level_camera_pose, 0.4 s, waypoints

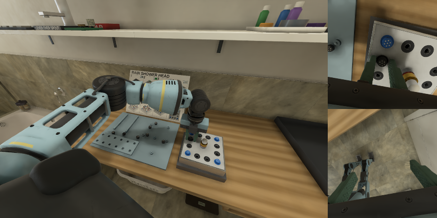R 447 200 -102, 0 100 0, 85 0 -53, 110. L 130 434 363, 0 100 0, 95 0 -33, 27. Base. Head 32 36. Camera 516, 0 59 81, 100 0 0
R612550224500600500585500447110 L532608341500600500595500467027 B500500500 E500500

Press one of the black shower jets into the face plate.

L532605341500600500595500467000
